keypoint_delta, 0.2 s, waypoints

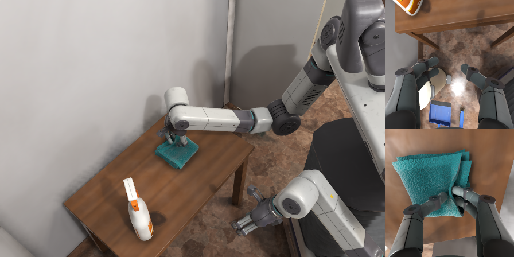R -102 1083 794, -9 100 4, -71 -9 70, 10, tips 0 -13 143, 12 13 145, -12 14 145. L 118 997 438, -48 87 14, 66 25 71, 42, tips 0 30 145, 12 -29 147, -12 -29 147. Camera 1567, -3 78 62, 100 3 0

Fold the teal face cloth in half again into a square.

R503500496495500505502501498t500502500i500498500m500498500 L500500500497499496503501503t500500500i500500500m500500500
